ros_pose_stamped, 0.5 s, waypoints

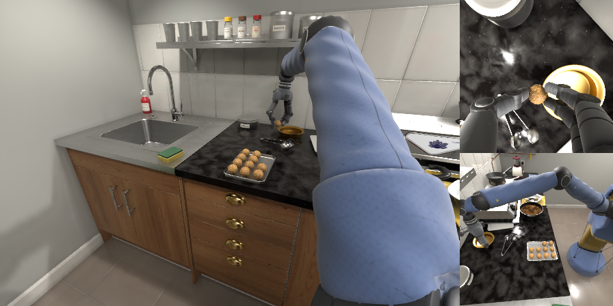R 728 -993 86, 5 9 -99, -44 -89 -10, 27, tips 0 -25 176, 15 24 178, -15 25 178. Base. Head -43 26. Camera 122 -71 421, 66 -61 -44, -68 -73 0
pose: {position: {x: 0.7278, y: -0.9926, z: 0.0861}, orientation: {x: -0.972, y: 0.228, z: -0.012, w: 0.050}}
gripper: {position: 0.0270}
thumb: {thumb_x: 0.0000, thumb_y: -0.0251, thumb_z: 0.1763}
index: {index_x: 0.0152, index_y: 0.0242, index_z: 0.1776}
middle: {middle_x: -0.0152, middle_y: 0.0245, middle_z: 0.1778}
base: {forward: 0.0000, left: 0.0000, turn_left: 0.000}
head: {pan: -0.751, tilt: 0.449}

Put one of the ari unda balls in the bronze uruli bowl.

pose: {position: {x: 0.7036, y: -1.0468, z: 0.0820}, orientation: {x: -0.964, y: 0.262, z: -0.016, w: 0.047}}
gripper: {position: 0.0125}
thumb: {thumb_x: 0.0000, thumb_y: -0.0183, thumb_z: 0.1743}
index: {index_x: 0.0152, index_y: 0.0198, index_z: 0.1767}
middle: {middle_x: -0.0152, middle_y: 0.0183, middle_z: 0.1761}
head: {pan: -0.749, tilt: 0.451}
